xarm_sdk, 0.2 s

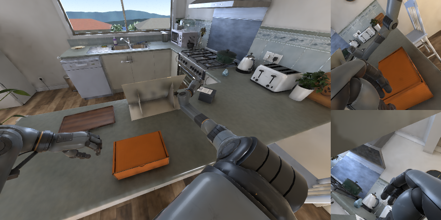R 570 -724 136, 16 -83 -54, 10 -53 84, 35, tips 17 21 124, 26 73 125, 6 73 125, -13 40 67. L 461 48 161, -3 -16 -99, 19 97 -17, 20, tips 17 -28 124, 25 -65 125, 6 -65 124, -14 -66 121. Base. Head -38 42. Camera 116 -52 584, 58 -46 -67, -62 -79 0
right.set_servo_cartesian([570.2, -723.9, 136.3, 122.6, 0.1, 10.9])
right.set_gripper_position(307)
right.move_thumb(16.7, 21.5, 123.7)
right.move_index(25.9, 72.7, 124.7)
right.move_middle(5.6, 72.6, 124.8)
right.move_ring(-13.1, 40.2, 66.6)
left.set_servo_cartesian([460.8, 48.3, 160.5, -170.3, 0.0, 168.7])
left.set_gripper_position(178)
left.move_thumb(16.9, -28.3, 123.6)
left.move_index(25.1, -64.8, 124.6)
left.move_middle(5.6, -65.1, 124.3)
left.move_ring(-14.2, -65.6, 120.8)
base.move(0.0, 0.0, 0.0)
head.move(-38.1, 42.1)

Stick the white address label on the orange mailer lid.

right.set_servo_cartesian([570.3, -724.0, 121.0, 122.6, 0.1, 10.9])
right.set_gripper_position(310)
right.move_thumb(16.7, 21.2, 123.7)
right.move_index(25.4, 72.9, 124.8)
right.move_middle(5.6, 72.4, 125.0)
right.move_ring(-13.1, 40.3, 66.5)
left.set_servo_cartesian([461.0, 48.2, 146.4, -170.4, 0.0, 168.6])
left.set_gripper_position(180)
left.move_thumb(16.5, -29.0, 123.2)
left.move_index(25.0, -64.9, 124.5)
left.move_middle(5.6, -64.5, 124.0)
left.move_ring(-14.3, -65.5, 120.8)
head.move(-38.0, 42.1)
